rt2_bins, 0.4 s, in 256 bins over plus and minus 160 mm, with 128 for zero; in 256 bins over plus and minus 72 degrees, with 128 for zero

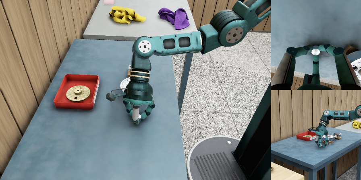R 594 46 17, 0 0 -100, -36 -93 0, 21, tips 0 -18 152, 16 9 151, -16 9 151. Base. Camera 719 576 606, -16 -74 -65, -98 19 2

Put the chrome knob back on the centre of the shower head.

0 128 128 140 128 128 128 245 128 128 128 128 128 128 128 128 128 128 128 128
